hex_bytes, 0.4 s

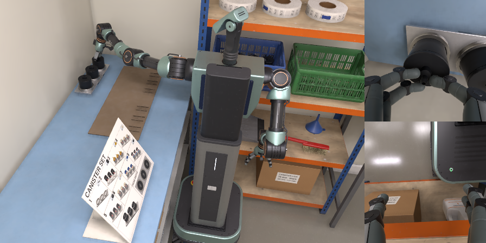R 516 1542 1390, 0 100 0, -99 0 17, 126, tips 0 -75 146, 12 74 147, -12 74 147. L -504 1134 1882, -34 93 15, -13 12 -99, 9, tips 0 15 129, 12 -16 130, -12 -7 130. Base. Camera 2070, 2 66 75, 100 -3 0

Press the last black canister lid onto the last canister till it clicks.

80080080080080080000080080080080080080080080080080C80D82E7F67FC7E6F378008258188007E18118007E8819800800800
